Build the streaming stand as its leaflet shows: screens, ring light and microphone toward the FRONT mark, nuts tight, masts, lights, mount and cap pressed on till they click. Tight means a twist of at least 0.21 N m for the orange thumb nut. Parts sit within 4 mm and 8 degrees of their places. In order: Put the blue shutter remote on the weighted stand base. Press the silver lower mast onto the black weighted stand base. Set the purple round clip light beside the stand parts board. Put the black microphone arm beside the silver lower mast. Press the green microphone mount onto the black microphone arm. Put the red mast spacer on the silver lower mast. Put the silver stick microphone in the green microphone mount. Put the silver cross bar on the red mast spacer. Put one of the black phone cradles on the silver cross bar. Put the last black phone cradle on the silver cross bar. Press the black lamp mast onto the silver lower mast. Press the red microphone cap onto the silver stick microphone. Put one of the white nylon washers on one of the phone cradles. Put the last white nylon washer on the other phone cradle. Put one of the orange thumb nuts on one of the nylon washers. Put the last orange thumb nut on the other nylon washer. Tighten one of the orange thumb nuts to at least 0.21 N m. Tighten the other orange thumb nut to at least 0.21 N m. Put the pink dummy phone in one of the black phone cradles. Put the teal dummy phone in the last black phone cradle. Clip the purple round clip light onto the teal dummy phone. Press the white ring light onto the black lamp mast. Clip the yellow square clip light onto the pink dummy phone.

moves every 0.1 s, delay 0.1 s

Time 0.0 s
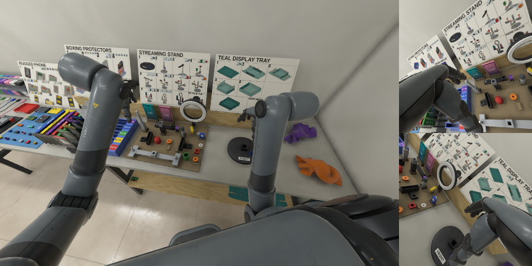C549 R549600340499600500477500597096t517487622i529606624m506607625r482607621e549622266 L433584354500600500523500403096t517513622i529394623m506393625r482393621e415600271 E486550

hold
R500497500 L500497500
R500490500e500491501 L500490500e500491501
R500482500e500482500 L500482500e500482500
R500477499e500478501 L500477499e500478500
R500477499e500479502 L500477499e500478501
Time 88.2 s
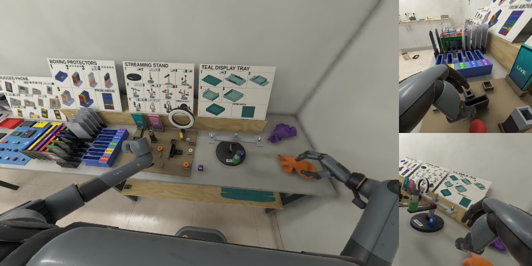C549 R609630315453581536480451585036t517520624i526573625m506573625r485573621e576620218 L410657362498584555600500504040t517482623i526425625m506425624r487460566e392598261 E506550

L500500500
hold
L501501500t500498500i500504500m500503500
L501508500t500495500i499506500m500505500e506508498
L500515501e512514495
L500518500t500496500i499506500m500505500
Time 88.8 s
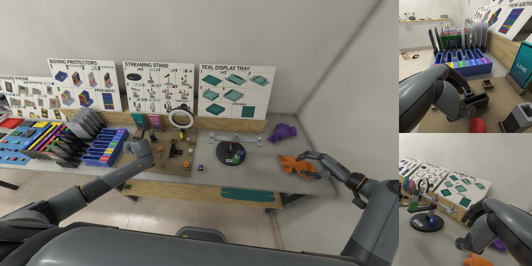C549 R609630315453581536480451585036t517520624i526573625m506573625r485573621e576620218 L410659363498584555600500504034t517479623i526429625m506428624r487460566e393600261 E506550

L500518500t500497500i499506500m500505500
L500512500t500497500i499506499m500505500
L500506500t500497500i499506499m500505500
Lt500496500i499506500m500505500
L500501499t500496500i500504500m500505500
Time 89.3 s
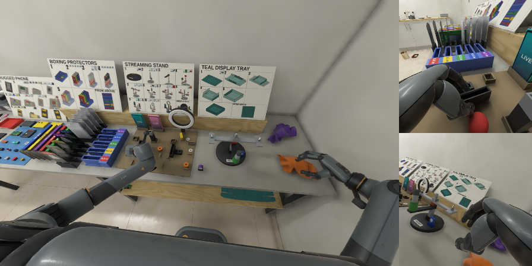C549 R609630315453581536480451585036t517520624i526573625m506573625r485573621e576620218 L410666363498584555600500504021t517474623i525438624m506435625r487460566e397604260 E506550

Lt500496500i500504500m500505500
L500500500t500501500i500500499m500505500
Lt500493499i500504499m500502499
Lt502478493i499511496m500508496r500500498
Lt504464485i499518493m500513492r500500497
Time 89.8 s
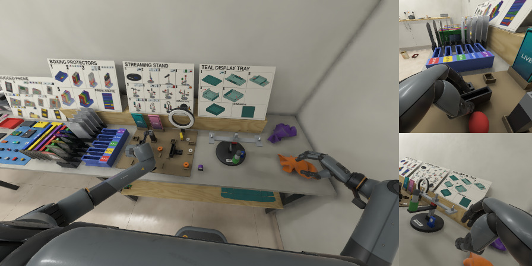C549 R609630315453581536480451585036t517520624i526573625m506573625r485573621e576620218 L410666363498584555600500504015t517472624i525441624m506441624r487460566e397604260 E506550

Lt505463483i498520492m500516491
L500499500i498521491m500517491r500500497
L500493500r500500497
L501485500
L502475499t505465484r500500497
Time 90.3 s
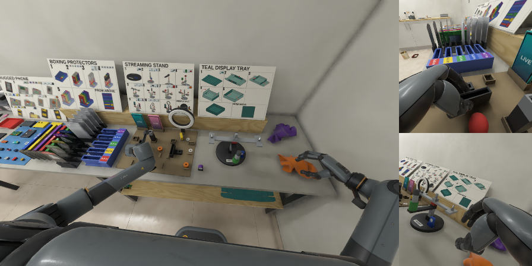C549 R609630315453581536480451585036t517520624i526573625m506573625r485573621e576620218 L410664363498583555600500504012t516469623i525441625m506441624r487460561e397603259 E506550

L506467498500502500500t505467485i498520492m500516492e490491498
L519463494500506500500t505468486i498519492r500499497e489490498
L533463490500510500500m500515492e491492497
L544471486500514501500t505470487i498518492m500514493e496496497
L552481484500516501500t505471488r500499499e500500499
